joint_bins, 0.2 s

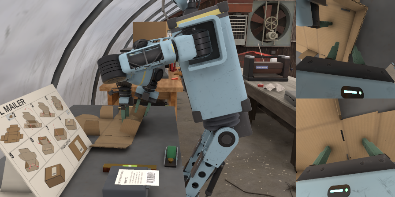R joints 102 15 -119 99 78 -61 83, 401 -48 15, 1 0 -100, 9 -100 0, 100. L joints 92 17 -108 131 49 -92 32, 293 43 79, 31 1 -95, -95 -5 -31, 41. Torso joints 477. Base. Camera 46 1244 446, 17 -96 -24, -98 -17 0

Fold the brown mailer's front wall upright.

128 128 128 128 128 128 128 231 131 139 142 111 160 146 98 94 128 128 128 128
